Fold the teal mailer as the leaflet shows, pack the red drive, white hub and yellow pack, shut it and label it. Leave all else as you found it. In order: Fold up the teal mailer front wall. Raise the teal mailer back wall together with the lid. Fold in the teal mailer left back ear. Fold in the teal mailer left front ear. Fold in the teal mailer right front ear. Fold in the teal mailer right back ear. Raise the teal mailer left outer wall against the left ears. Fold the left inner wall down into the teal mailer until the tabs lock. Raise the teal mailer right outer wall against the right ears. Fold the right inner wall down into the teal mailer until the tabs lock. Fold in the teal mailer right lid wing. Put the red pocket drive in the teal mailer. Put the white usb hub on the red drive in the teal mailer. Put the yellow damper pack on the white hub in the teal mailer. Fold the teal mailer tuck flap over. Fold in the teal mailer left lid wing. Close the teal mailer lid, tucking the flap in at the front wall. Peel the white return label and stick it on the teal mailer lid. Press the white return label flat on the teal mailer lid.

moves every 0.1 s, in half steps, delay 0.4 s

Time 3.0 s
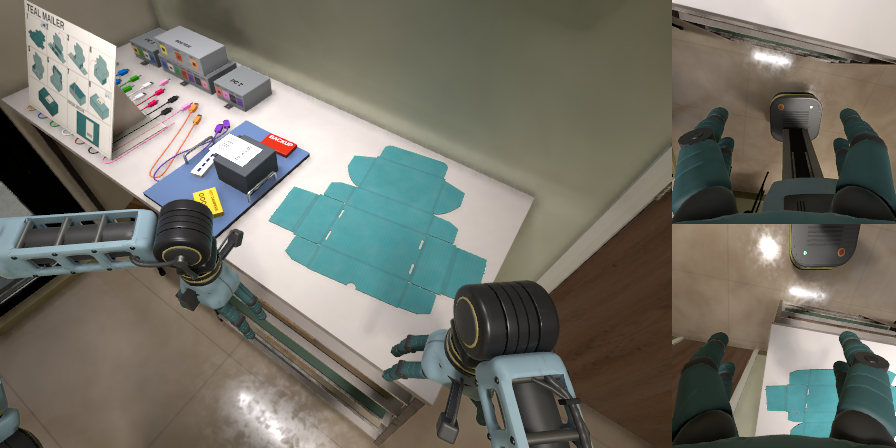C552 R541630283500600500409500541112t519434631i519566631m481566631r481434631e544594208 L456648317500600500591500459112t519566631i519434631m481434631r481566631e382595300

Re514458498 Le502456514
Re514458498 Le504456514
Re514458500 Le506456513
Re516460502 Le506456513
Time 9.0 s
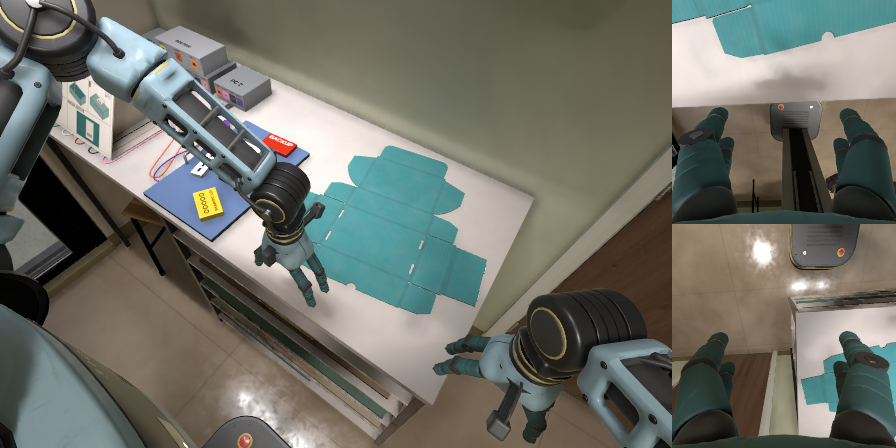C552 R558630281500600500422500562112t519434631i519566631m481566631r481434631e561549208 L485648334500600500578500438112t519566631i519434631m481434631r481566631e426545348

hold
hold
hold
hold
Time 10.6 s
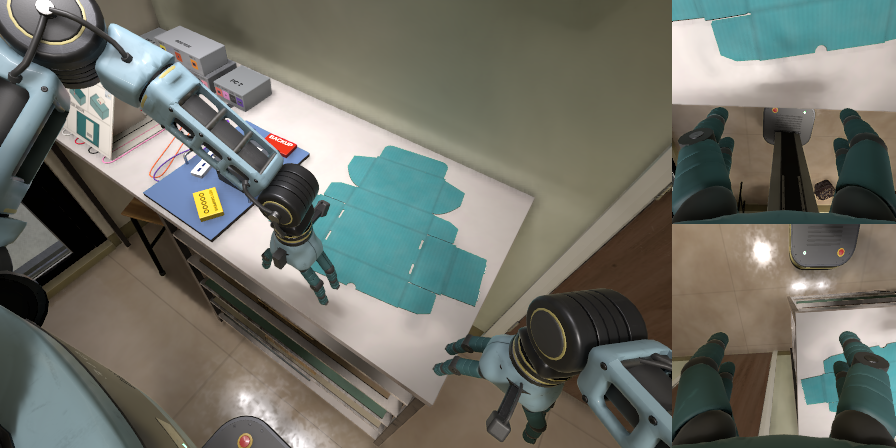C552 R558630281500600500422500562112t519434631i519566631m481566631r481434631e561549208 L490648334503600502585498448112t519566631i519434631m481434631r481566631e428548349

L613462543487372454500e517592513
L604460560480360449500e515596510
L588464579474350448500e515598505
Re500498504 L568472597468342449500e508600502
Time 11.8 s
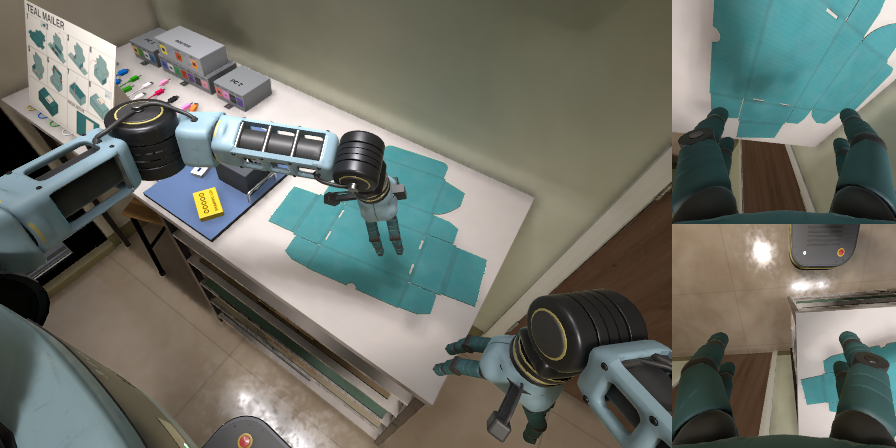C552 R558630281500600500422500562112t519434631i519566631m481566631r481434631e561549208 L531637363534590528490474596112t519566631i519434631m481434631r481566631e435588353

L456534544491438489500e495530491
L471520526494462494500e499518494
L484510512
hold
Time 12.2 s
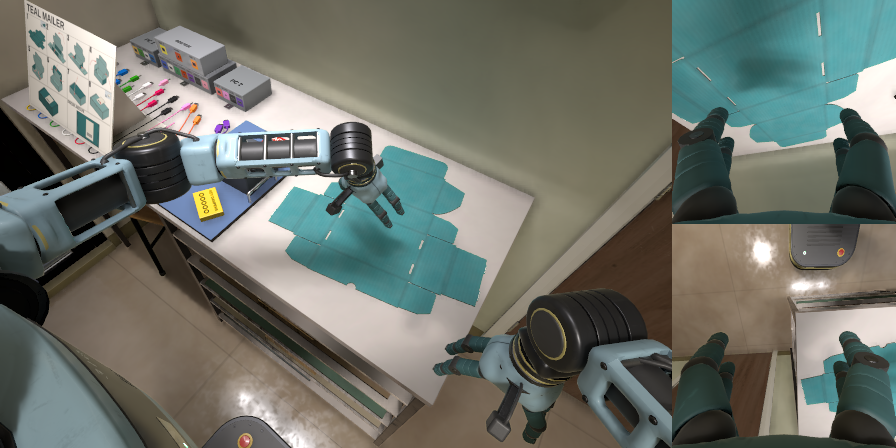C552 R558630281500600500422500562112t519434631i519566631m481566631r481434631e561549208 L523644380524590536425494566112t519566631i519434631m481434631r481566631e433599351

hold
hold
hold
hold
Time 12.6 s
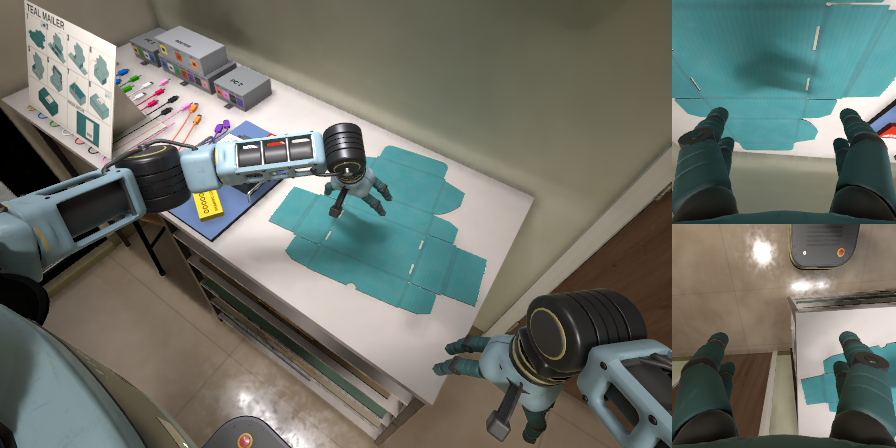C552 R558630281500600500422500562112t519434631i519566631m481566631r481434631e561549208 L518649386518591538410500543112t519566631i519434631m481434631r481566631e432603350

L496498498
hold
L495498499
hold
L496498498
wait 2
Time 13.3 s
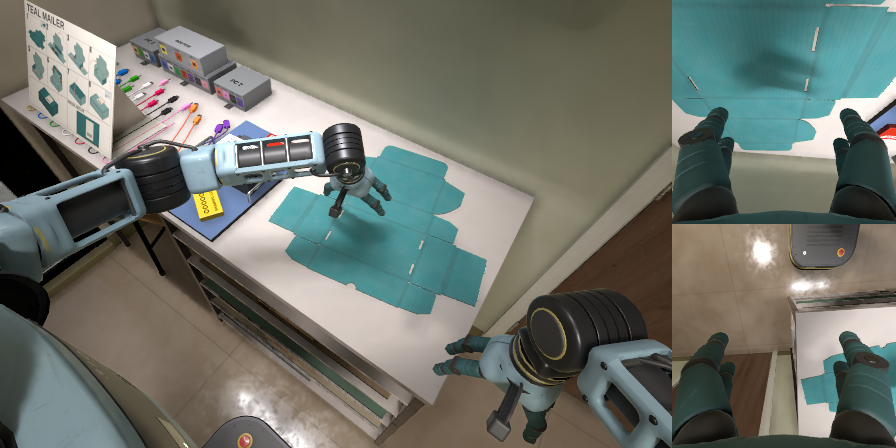C552 R558630281500600500422500562112t519434631i519566631m481566631r481434631e561549208 L517649386518591538409500542112t519566631i519434631m481434631r481566631e432603350

L497498499
R498500501502500499500
R502500511506500494500
R509502527513498490500
R514502547522498482500
R518502571535494477500
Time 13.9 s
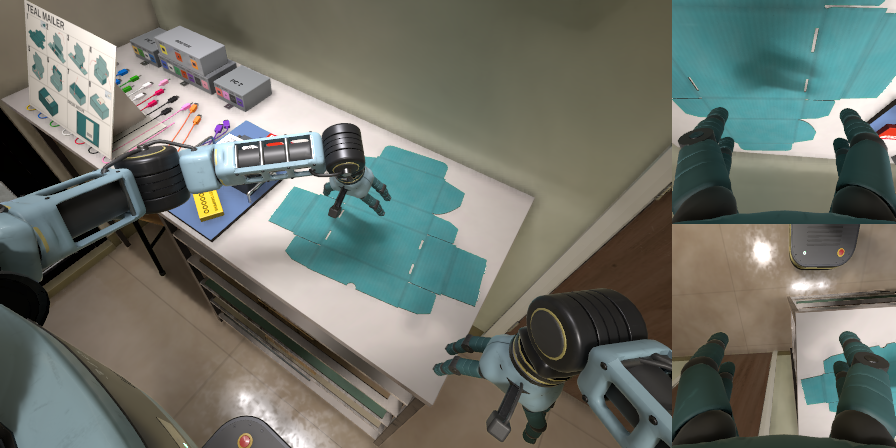C552 R558630281500600500422500562112t519434631i519566631m481566631r481434631e561549208 L517649386518591538409500542112t519566631i519434631m481434631r481566631e432604350

R516498590547490473500
R506488613557482471500
R487476633566474475500e502496531
R455464645575462482500e501496537
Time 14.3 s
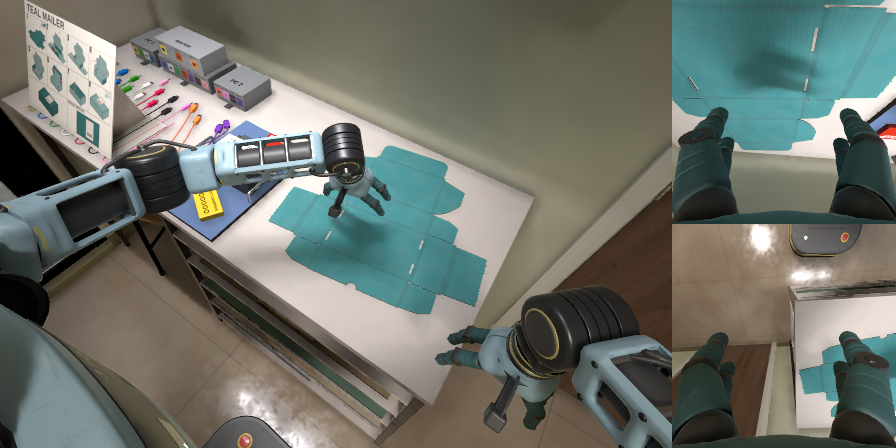C552 R560631286506600508421500561112t519434631i519566631m481566631r481434631e561549209 L517649386518591538409500542112t519566631i519434631m481434631r481566631e432603350

R429452641578456487500e501498537
R409444625573452490500e501500534
R390440606565448497500e501502534
R366444583558440503500e500504535
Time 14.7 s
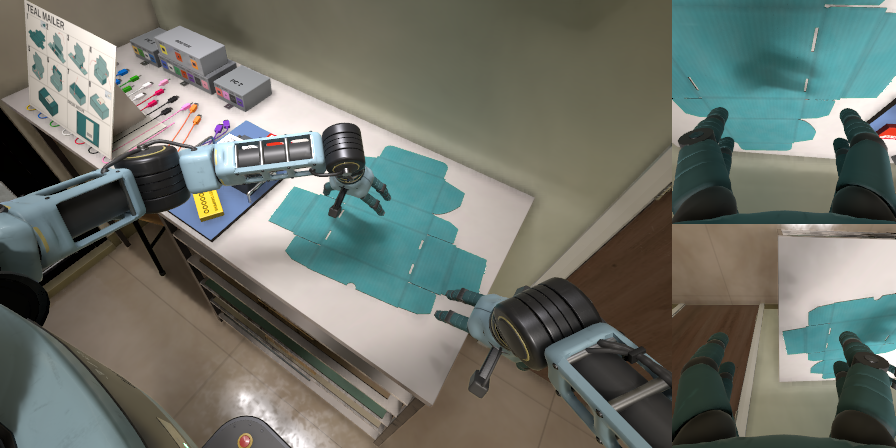C552 R562629305518591538415495552112t519434631i519566631m481566631r481434631e562549213 L517649386518591538409500542112t519566631i519434631m481434631r481566631e432603350

R339454557547428509500e500504535
R315470525536418514500e499506538
R301490489520410514500e500508539
R300514450503406512500e499510542
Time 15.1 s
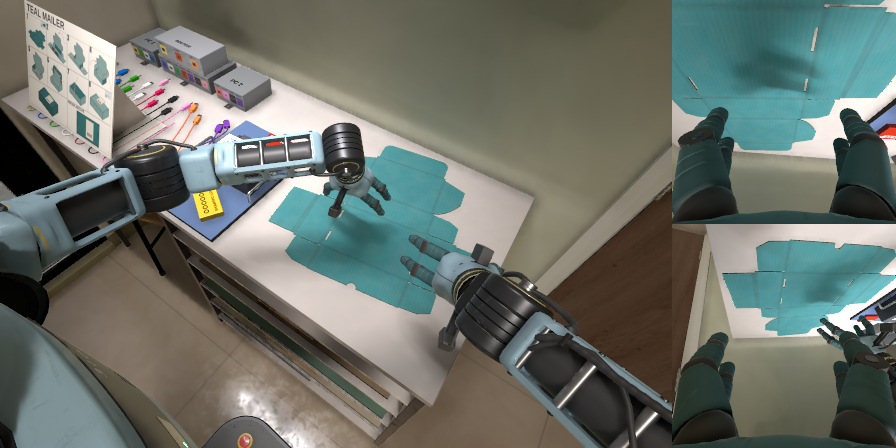C552 R548620327507568573404484524112t519434631i519566631m481566631r481434631e561548219 L517649386518591538409500542112t519566631i519434631m481434631r481566631e432603350

R313540414486404504500e499510542
R340564385471406494500e497512543
R377584365460412479500e496512541
R421598361455422466500e496514541
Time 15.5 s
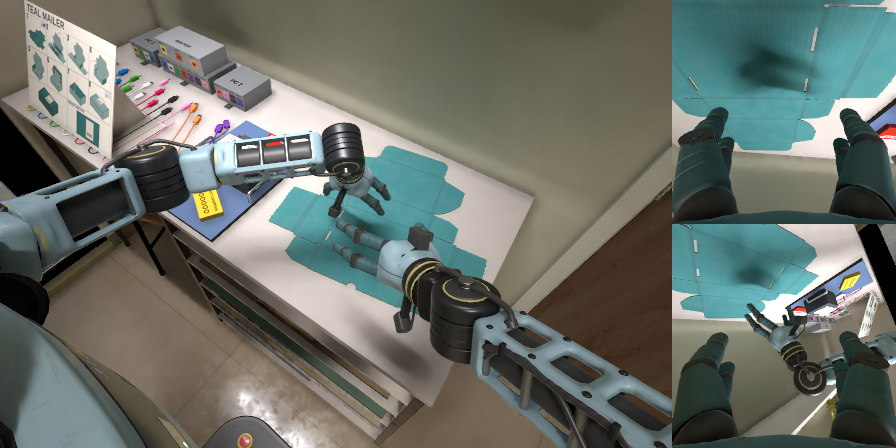C552 R518615331469552579405477478112t519434631i519566631m481566631r481434631e561548225 L517649386518591538409500542112t519566631i519434631m481434631r481566631e432603350

R464602368454432453500e495514542
R503600382458444441500e494514541
R537592404465456432500e493514539
R560580432475468426500e493512539
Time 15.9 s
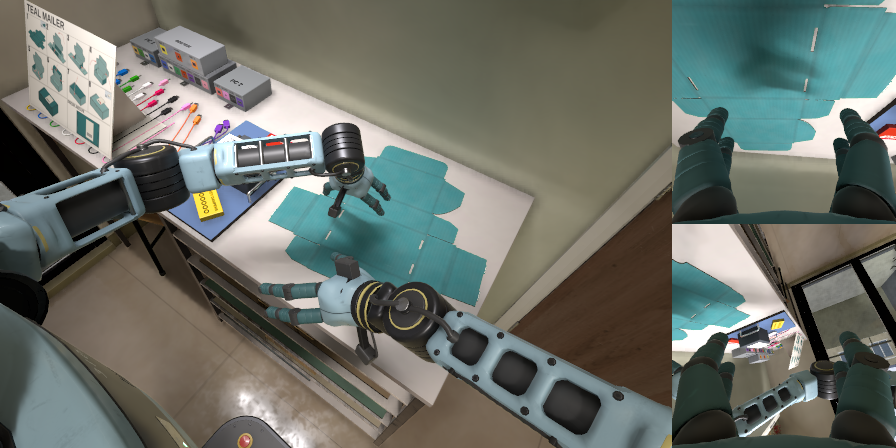C552 R492625313438564546426474438112t519434631i519566631m481566631r481434631e560549232 L517649386518591538409500542112t519566631i519434631m481434631r481566631e432603350

R574566459486480425500e492512537
R576548483499488427500e492510535
R574532503507492433500e492510530
R567518519514496441500e493508527
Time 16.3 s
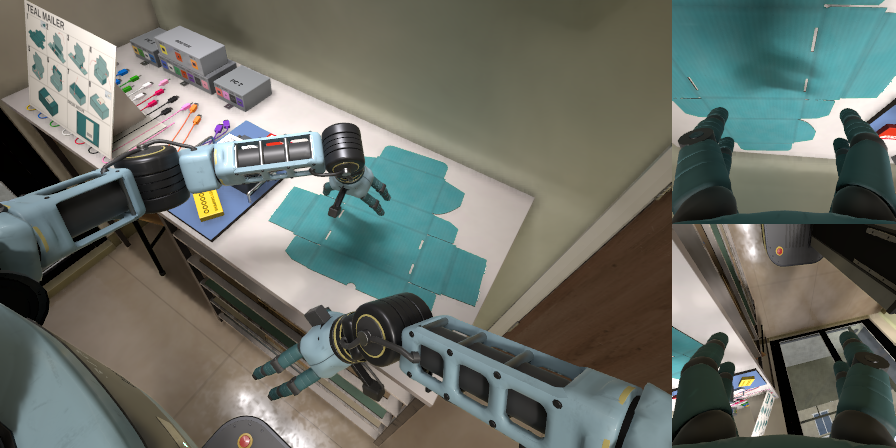C552 R493641294453587512441479422112t519434631i519566631m481566631r481434631e559551237 L517649386518591538409500542112t519566631i519434631m481434631r481566631e432603350

R557508527517500450500e492508526
R547500528521502460500e494506517
R534496526519502468500e494506517
R523494519515502478500e497504511
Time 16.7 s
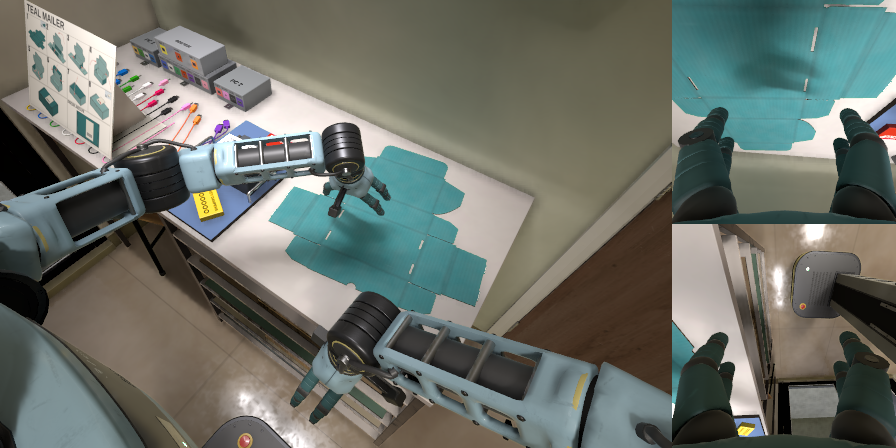C552 R506650291489599508442500418112t519434631i519566631m481566631r481434631e558553242 L517649386518591538409500542112t519566631i519434631m481434631r481566631e432603350

R512496512510500485500
hold
hold
hold
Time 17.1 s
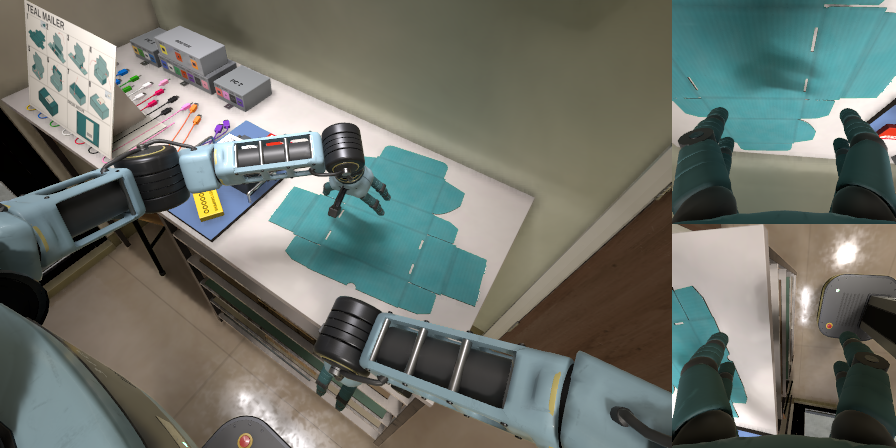C552 R514650296510598518444521420112t519434631i519566631m481566631r481434631e557554245 L517649386518591538409500542112t519566631i519434631m481434631r481566631e432603350

hold
hold
hold
R499498498
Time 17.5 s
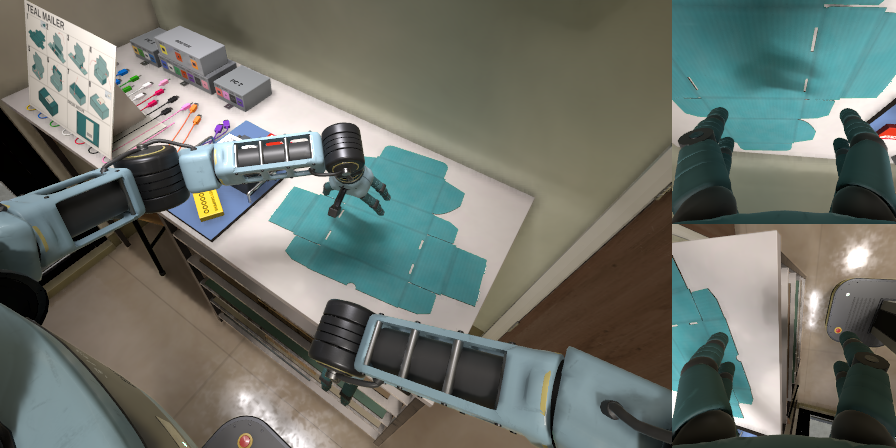C552 R515650297515597521445526420112t519434631i519566631m481566631r481434631e557554247 L517649386518591538409500542112t519566631i519434631m481434631r481566631e432603350

R498498497
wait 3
R504508542503500498500t500502500i500498500m500498500r500502500 L500520504t500498500i500502500m500502500r500498500
R507516579505500497500t500512500i500488500m500488500r500512500 L503540512t500488500i500512500m500512500r500488500
R501524590507500496500 L506556518t500488500r500488500
R489528572509500495500t500511500i500489500m500489500r500511500 L505560520t500489500i500511500m500511500r500489500
R475528540509500495500t500511499i500490499m500490499r500510499 L506556518t500489500i500511500m500511500r500489500
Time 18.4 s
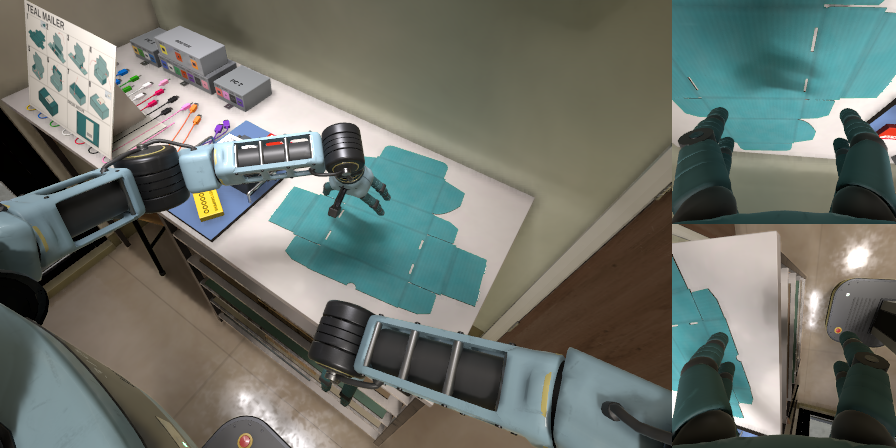C552 R515650297515597521445526420112t519434631i519566631m481566631r481434631e557554247 L517649386518591538409500542112t519566631i519434631m481434631r481566631e432603350

R465526516510500494500t500511500i500489500m500489500r500511500 L503554512t500497501i500504501m500504501r500496501
R460526503509500495500t500511500i500489500m500489500r500511500e475518540 L503550510t500487501i500520501m500520501r500480501
R460526498509500495500t500512500i500488500m500488500r500512500e474518538 L502550508t500497499i500503499m500503499r500497499
R461528500509500495500t500512500i500489500m500489500r500511500e474522538 L502546508t500498499
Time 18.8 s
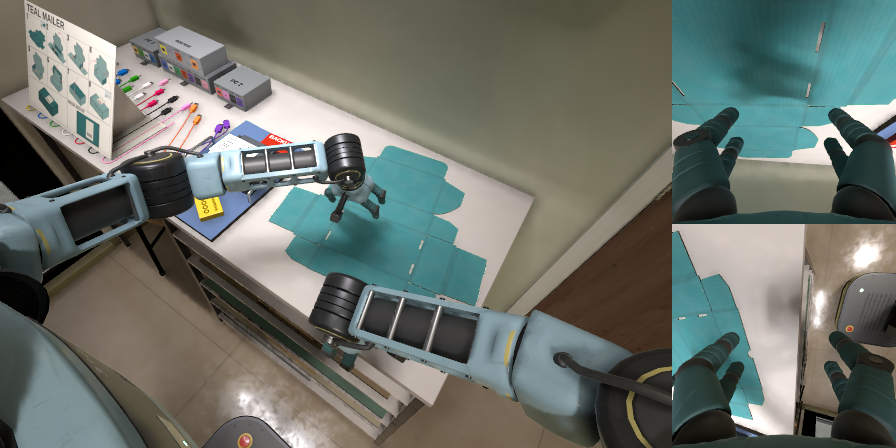C552 R515654310517595524446530421091t519447631i519554631m481554631r481446631e554557254 L518658389518591538409500542091t519553631i519446631m481446631r481554631e434605348

R461528497509500495500t500512500i500489500m500489500r500511500e475524536 L501544506t500496499i500506499m500506499r500494499
R458528488509500495500t500512500i500488500m500488500r500512500e475526533 L501536502t500501500i500498500m500498500r500502500
R456526477509500495500t500505500i500489500m500489500r500511500e473526532 L500530500i500499500m500499500r500501500
R461522472507500496500t500505500i500495500m500495500r500505500 L499520498
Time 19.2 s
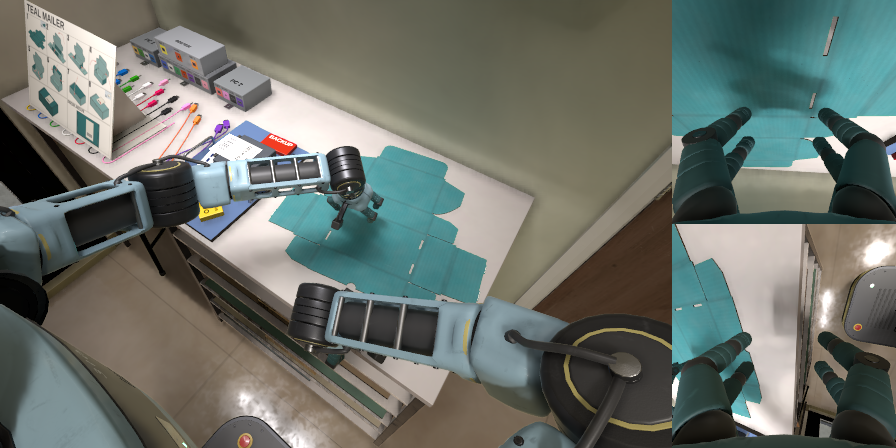C552 R509658312520594529447535423064t519461631i519541631m481541631r481459631e550561261 L519666391518591538409500542070t519544632i519458632m481457632r481542632e436607346

R468516473506500499500t500501500 L499512498
R479510480t500507499i500493498m500493498r500507498 L496508498
R489506490502500499500t500501500i500498500m500498500r500502500 L497508499t500501500
R496502498t500505499i500491498m500491498r500509498 Li500498500
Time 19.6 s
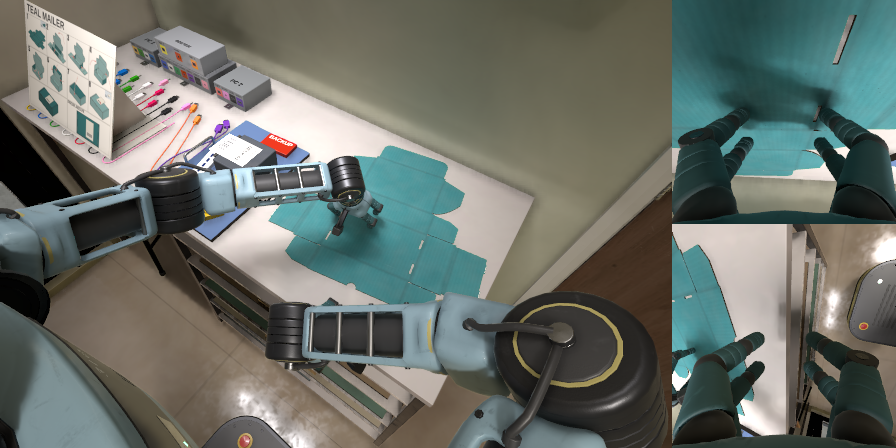C552 R503663310523592533448540425040t519472631i519529631m481529631r481471631e545565267 L519673392518591538409500542072t519545631i519456631m481456631r481544631e439609344

Rt500498500i500500501m500500501r500500501 L497508499
Ri500501500m500501500r500499500
Lt501501500
hold
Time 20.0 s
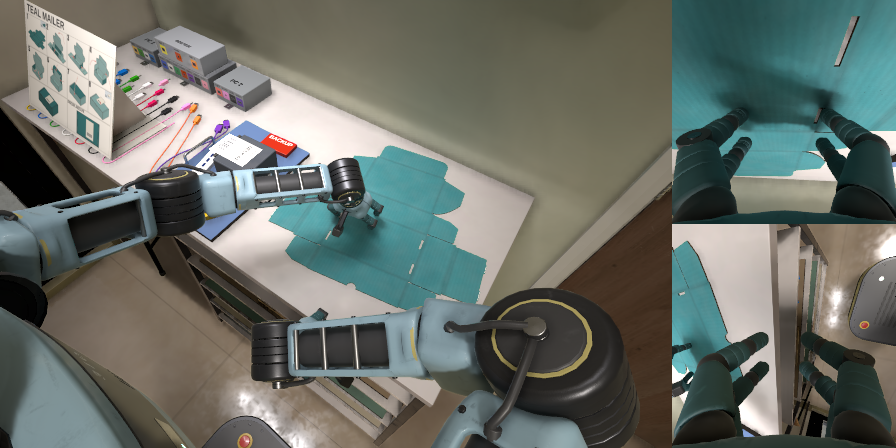C552 R499664307524591535448542426032t519476631i519525631m481525631r481475631e543567269 L519673392518591538409500542074t518545631i519455631m481455631r481545631e439609343

Li500497500
R502500499
hold
Lt501502500
R500500500
hold
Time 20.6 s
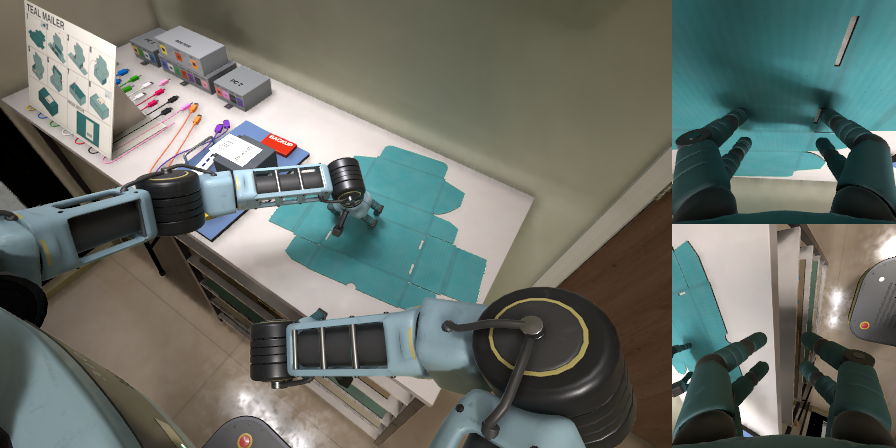C552 R499664307524591535448542426034t519475631i519525631m481525631r481474631e543567270 L519673392518591538409500542074t518545631i519455631m481455631r481545631e439609343

Li500496500
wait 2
R500500500 L496512498
L493512492498500501500
L489512481495502503500
L481514467488504507500i500496500
L472514452483508510500t501502500i500497500
L465514437478510513500
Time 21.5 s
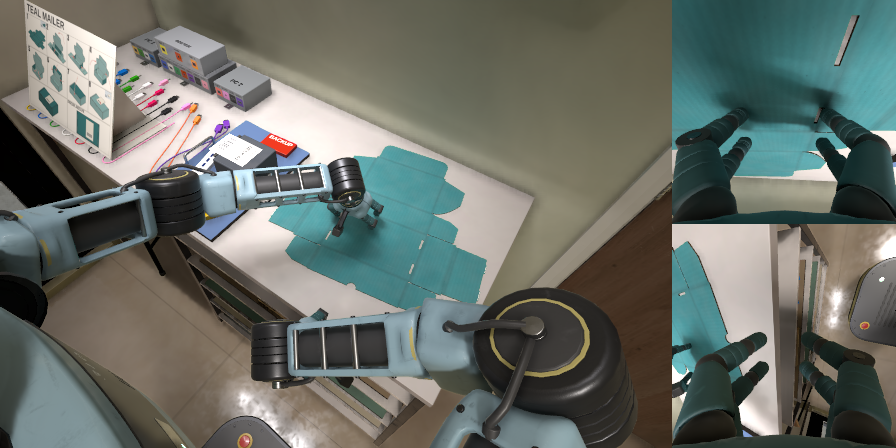C552 R500664307524591535448542426034t519475631i519526631m481526631r481474631e543567270 L519673392518591538409500543074t518545631i519455631m481455631r481545631e439609343

L458514420471512514500t501500501i500501501
R499500498 L452514410469514518500t501499501
R499502498502500499500 L451516404465516520500t501496501i500506501m500504500r500496500
R498506497507502496500 L454516409467516519500t500490500i500514501m500511500r500489500
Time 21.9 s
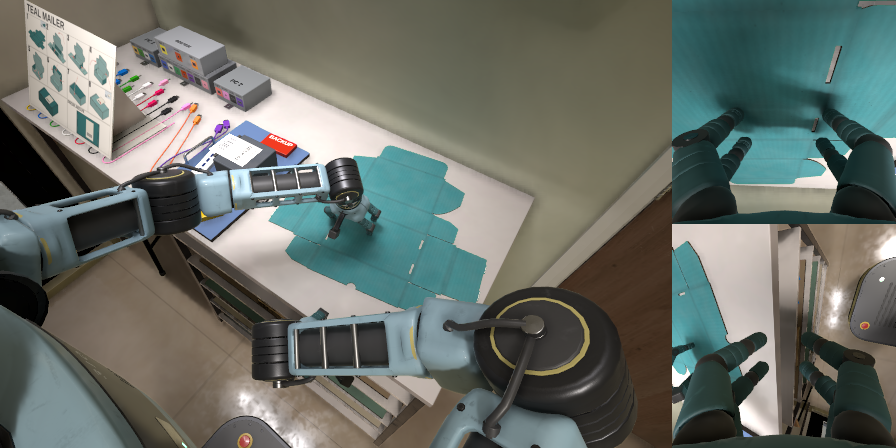C552 R500664307524591535448542426034t519475631i519526631m481526631r481474631e543567270 L517673387516593532411500545082t518548631i519450630m481455631r481545631e437610344

R498512497511500491500 L457516419472514519500t500484500i500523500m500520499r500480499
R498520497515500489500 L465514432477510516500t500482499i500526499m500521498r500479498
R496524498515500489500 L471514447482508513500t501490500i500517499m500509499r500491499
R498532497511500491500 L479514459487504510500t502497500i500505500m500498500r500503500
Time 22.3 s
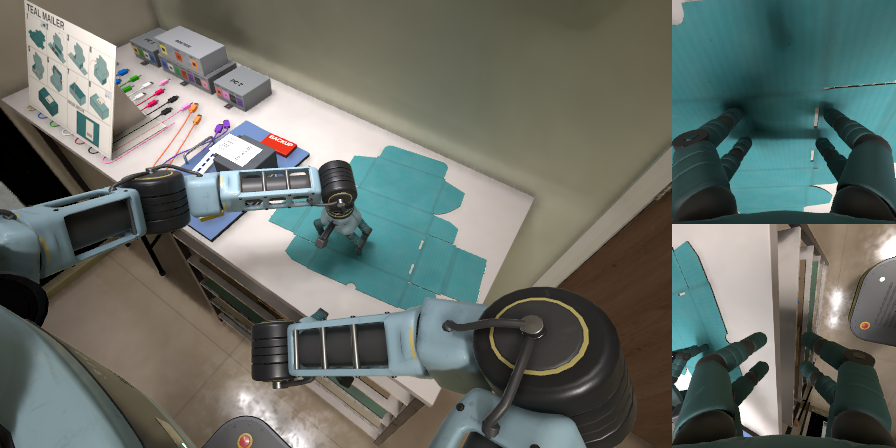C552 R500665307524590535448543426034t519475631i519526631m481526631r481474631e543567270 L510674374509598515415500552082t518549631i519450631m481456631r481544631e432612346

R498540497e484530516 Lt502502500i500497501m500490501r500510501
R499546498e483532515 L492514486t501504500i500493501m500489501r500511501
R501546502 L496514493t501505501i500491501m500490501r500510501
R506538506 L496514498i500490501m500490501r500510501
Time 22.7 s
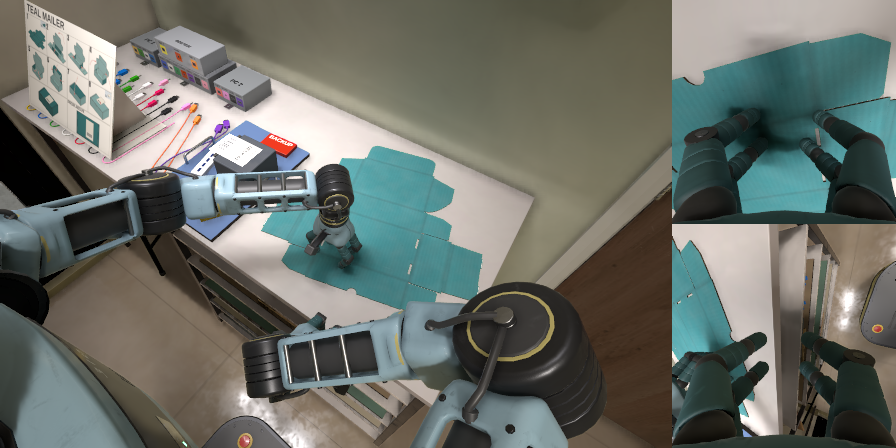C552 R500668307529586541450551429034t519475631i519526631m481526631r481474631e541571272 L505675364502600502418500557052t517537631i519469630m481474630r481526630e429613346

R511522515 Lt501505501i500489501m500491501r500510501
R519510524 Lt501505500m500492500r500509500
R525502534 Lt501506500i500492500m500492500
R522500534
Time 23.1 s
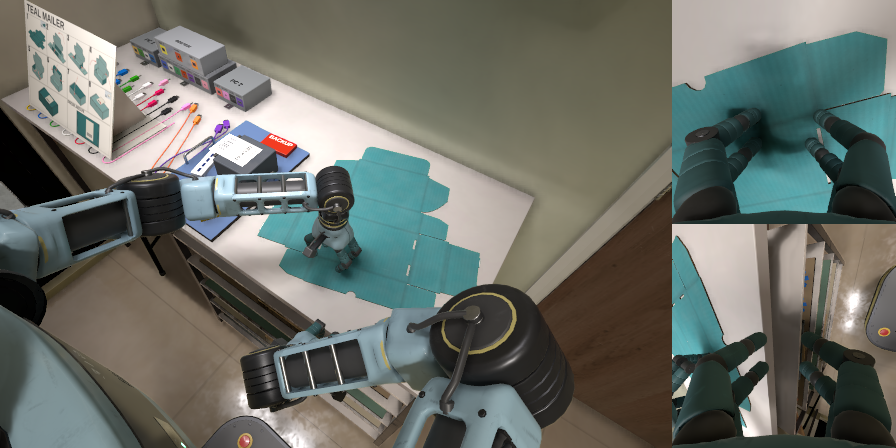C552 R500675307531585543451553430034t519475631i519526631m481526631r481474631e538576275 L505675362501600501419500558055t517538631i519467630m481466631r481533631e429613345

R516500523 Li500492500r500504500
Lm500495500
hold
Lt501506500
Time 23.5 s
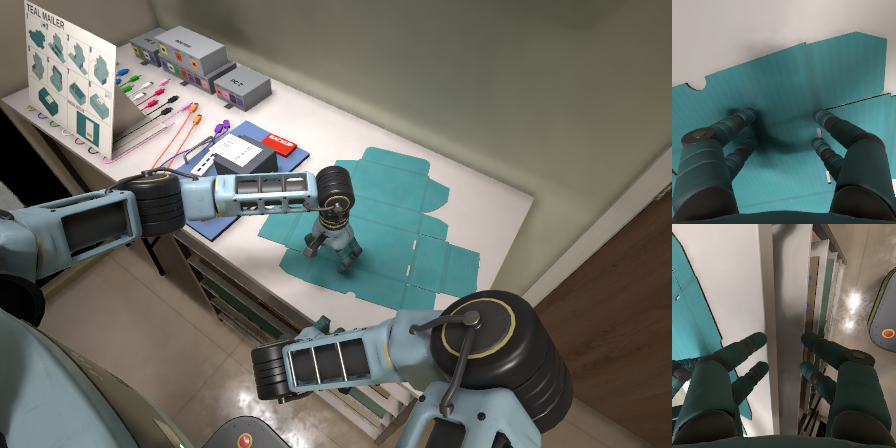C552 R503677311530585543451553430034t519475631i519526631m481526631r481474631e539578274 L505675362500600500419500558059t517538631i519463631m481461631r481541631e430613345

hold
R498500497 L495512499
R492500482 L493498500
R486498464e498500501 L492484502e498500504
R486496460e498500501 L491472508e493494509
R489490465e502492499 L489464513
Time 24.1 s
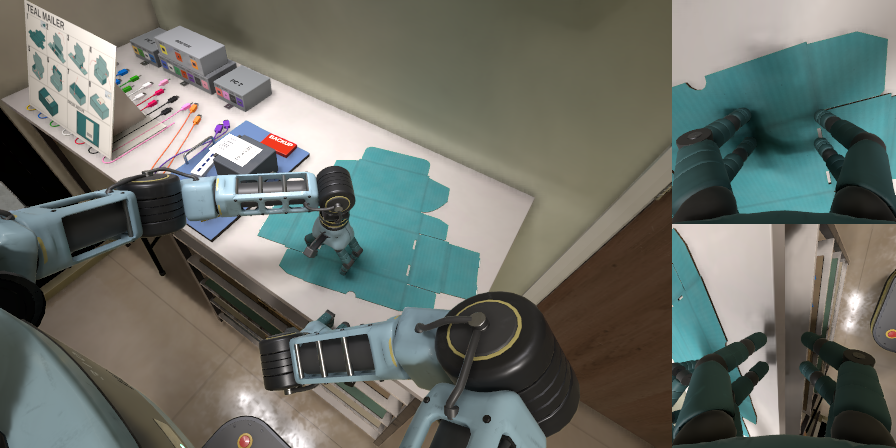C552 R504677313530585543451553430034t519475631i519526631m481526631r481474631e539577274 L505675362500600501418500558065t518539631i519458631m481460631r481543631e430613345

R498466476e509474492 L488464528504496495500t500502500i500498500m500498500r500502500
R507440484e518452483 L488470547508494490500
R518434492e527442475 L489474572514488485500t500501500
R534446499499498503500e534446464 L486476591517486478500
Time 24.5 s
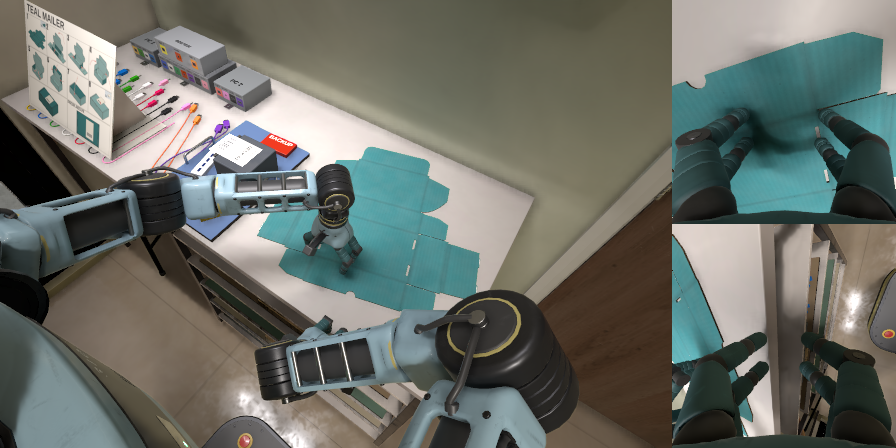C552 R503677310530585543451553430034t519475631i519526631m481526631r481474631e539577274 L504674363500600500418500558072t518544631i519456631m481456631r481544631e429613346

R566468517499492510500 L485478609522482473500
R604484539498484517500e589474399 L485480617525480471500
R647492565496478525500e613502357 L487482621527478470500
R678496579495472531500e606526348 L490484617527480470500
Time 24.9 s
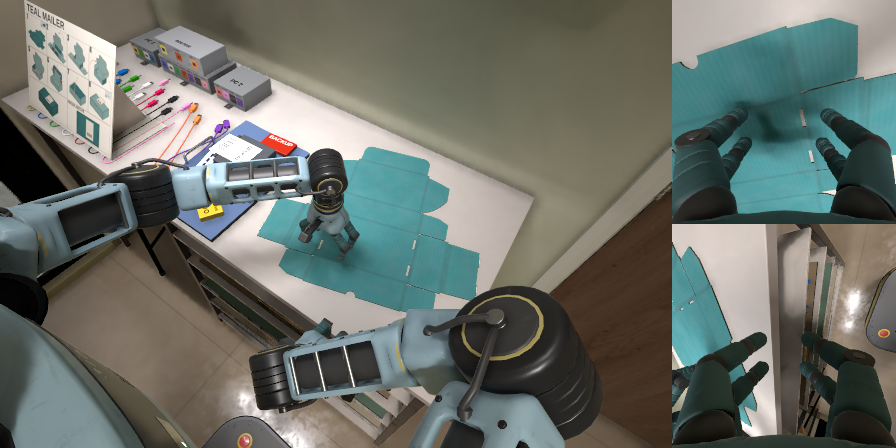C552 R503670306530585543451553430034t519475631i519526631m481526631r481474631e542571272 L502669369504600504417501555075t518546631i519455631m481455631r481545631e426611348

R686498584497470534500e575532375 L490486601523482472500
R679496585499470533500e539530428 L489488585521484476500
R663492588501474530500e520550463 L491494563517488481500
R644490587503478526500e508576490 L492498546514492487500e496506500
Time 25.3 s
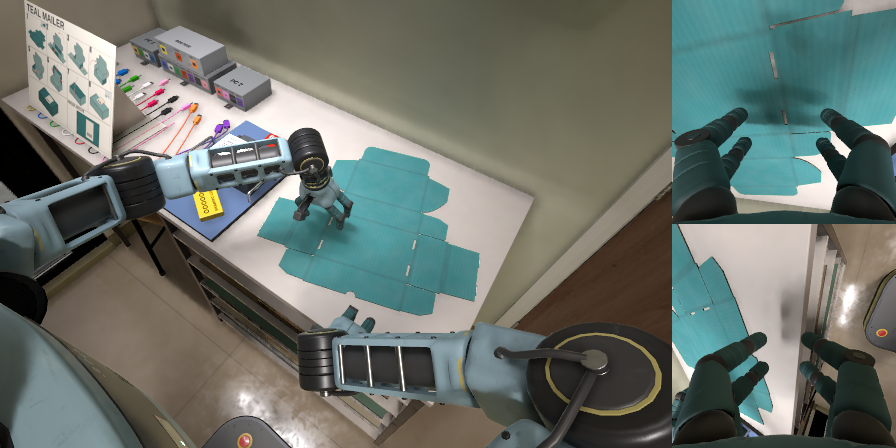C552 R517666312521588543452547426034t519475631i519526631m481526631r481474631e554566258 L500665388518597517412508547075t518546631i519454631m481455631r481545631e419610351

R611498572503482521500e499582510 L495512526e501504497
R571510546502488515500 L497528511504498495500
R534524526 L500540500
R511534515 L498542497
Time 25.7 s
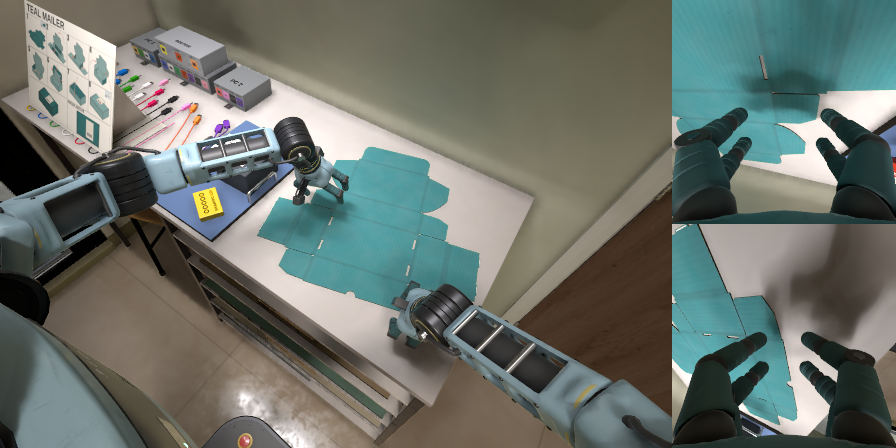C552 R545666325497591541457536417035t519475631i519526631m481526631r481474631e563571243 L500663404529591530409515540075t518546631i519454631m481455631r481546631e415609352

R499536510 L499534494
R497530506 L498524497
R497520502 L503512494
R494510501 L507504491
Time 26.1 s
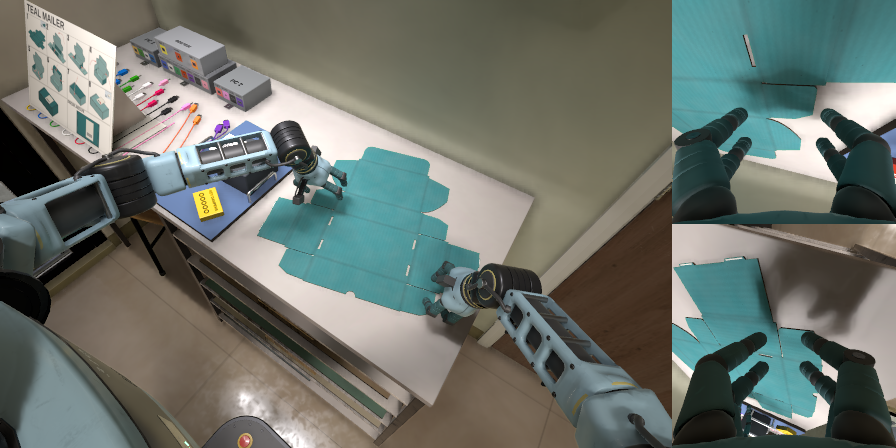C552 R560667335485590541461532414035t519475631i519526631m481526631r481474631e563582244 L499667407531589534409517538075t518546631i519454631m481455631r481546631e415611351

R494504501 L507502489
R492504502i500501501 L505502488
R489504502 L501502486
R487502501 L497502483
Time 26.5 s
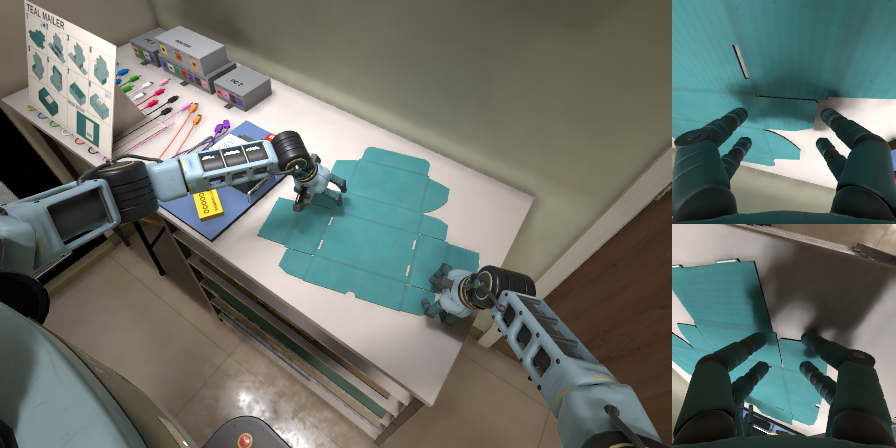C552 R561672337485590541461532414034t519475631i519525631m481526631r481474631e561586247 L499672407531589534409517538075t518546631i519454631m481455631r481546631e416612350

R485502497 L493502481
R481502488501502502500i500504502 L493502481500502500500t501499501
R478502474501506502500i500506502 L492502479498504501500
R472500461501508502500i500507502 L493502476498508501500
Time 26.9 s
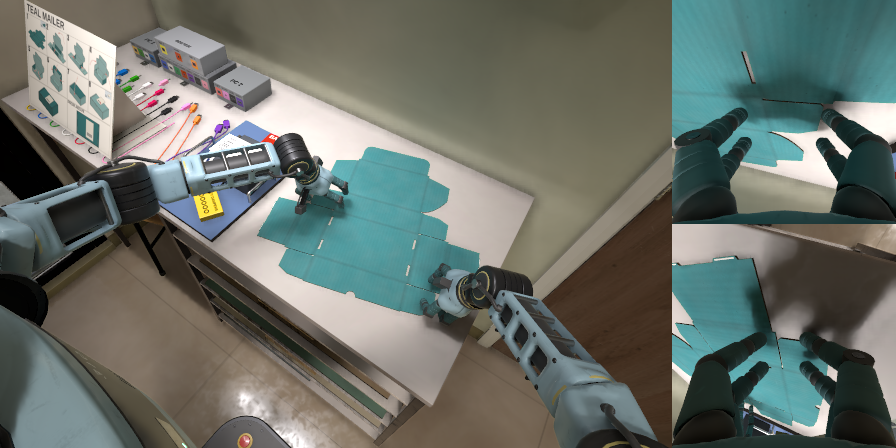C552 R560672337485590541461533414032t519475631i519523630m481526631r481474631e561586247 L500672405531589534409517539076t518546631i519454631m481455631r481546631e416613350

R466502450500510500500i500508502 L493502472497510499500
R462502443500512500500i500509502 L492502467499512498500
R454502434500514500500i500510502e516474463 L491502461499514498500
R446502423498516501500i500511502e517490446 L490502455499516498500e481508499
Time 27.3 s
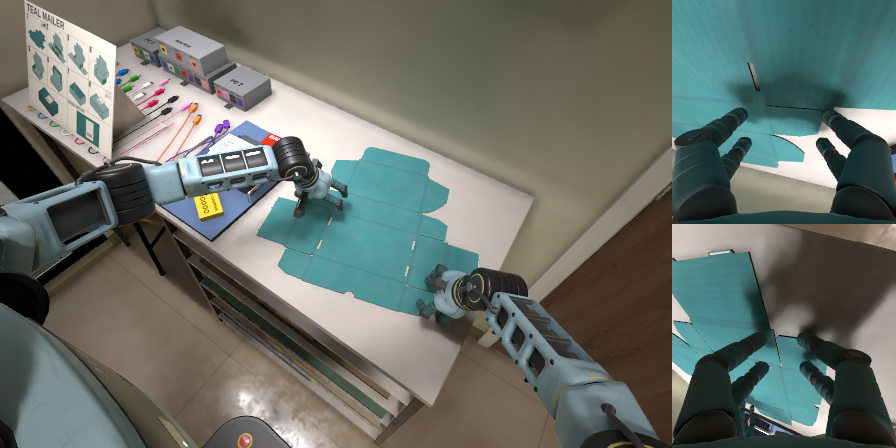C552 R558672336485590541460533414030t519475631i519521630m481526631r481474631e562585246 L500672403531589534410517539075t518546631i519454631m481455631r481546631e414613350

R438504414499518503500e520510431 L489502449499518498500t502498499e468504498
R436504410499518503500i500512502e517526423 L489502446499518498500
R436502415501520502500i500513502 L489502446499518498500
R440502421501518502500 L490502448497518499500
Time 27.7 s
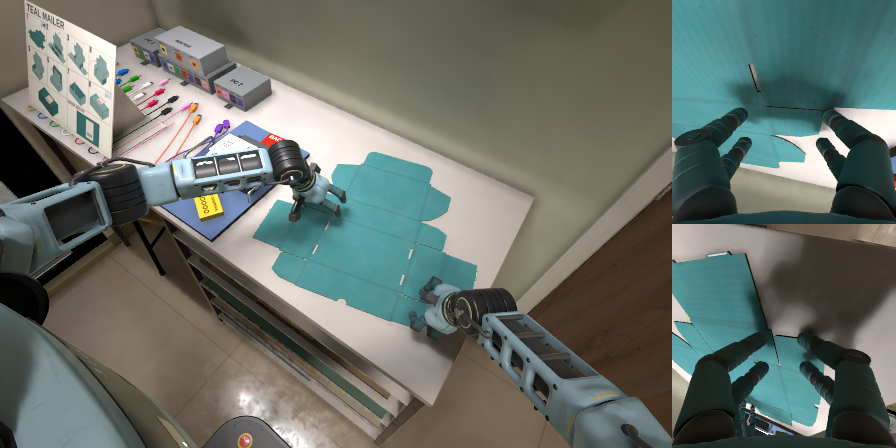C552 R553672328489590543455534417030t519475631i519521631m481526631r481474631e564580241 L499672399533589532412516545075t518546632i519454631m481455631r481546631e411614350

R446502432501516502500i500514502 L492502451497516499500
R452504442499514503500 L492502458497514499500t500498501
R459504450499512503500i500513502 L494502462497512499500
R464504458498510501500i500514502 L495502468t500497501
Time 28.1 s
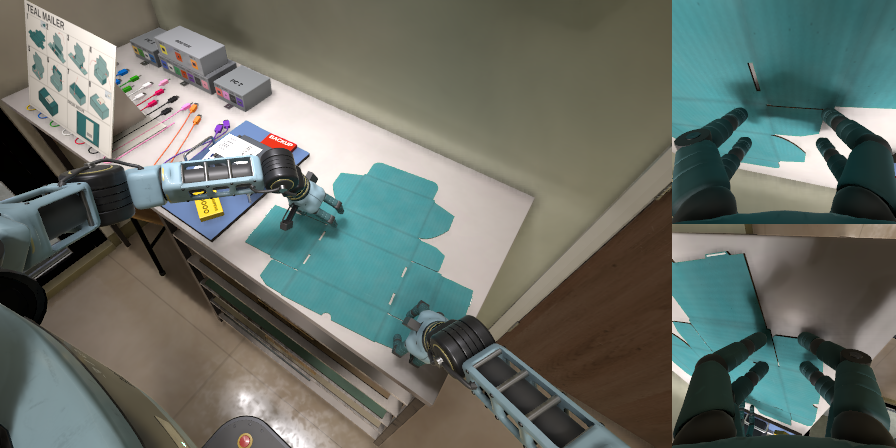C552 R544672315492590543447533422031t519475631i519522631m481526631r481474631e567581229 L497672391536589529417516554075t519546631i519454631m481455631r481546631e405614349

R472502463500508500500 L497502474500506500500
R480500470500506500500 L497498483500504500500
R489490477 L498488492t500496500
R495474480i500503500e502484483 L497474502
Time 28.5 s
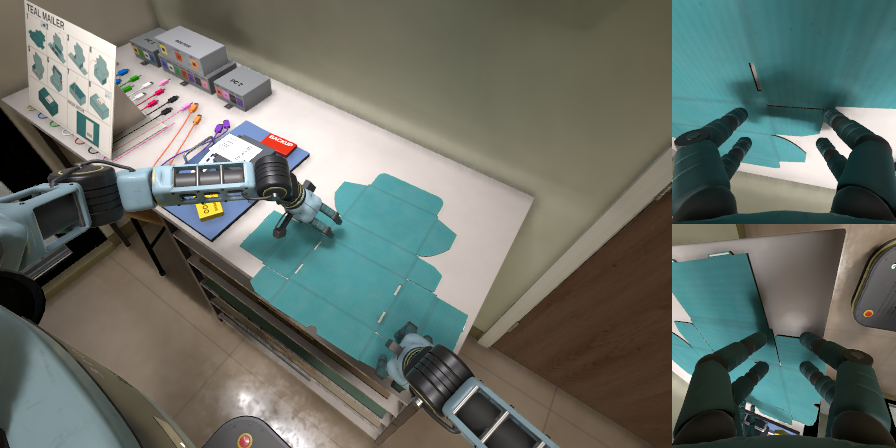C552 R536672305496590544441533427033t519475631i519524631m481526631r481474631e568584222 L496672384539589525422517561076t519547631i519454631m481455631r481546631e402614349

R495470484i500495499 L500468500497498502500t500499500
R488476488501498497500i500490498 L506476487492498510500t500502500
R464486498499498491500i500490498 L520492456481496527500
R433494512500500479500i500493499 L538512415468494551500
